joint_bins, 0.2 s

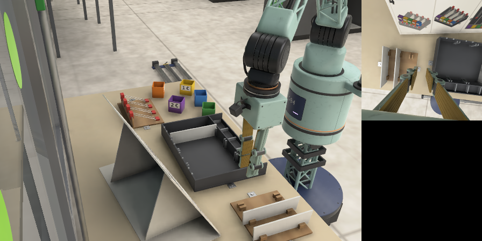R joints -37 41 93 -1 46 38, 690 498 114, 0 -1 -100, 0 -100 1, 32. Torso joints 122. Camera 1158 1164 754, -30 -79 -53, -94 35 1

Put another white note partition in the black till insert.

118 134 115 128 135 138 46 128
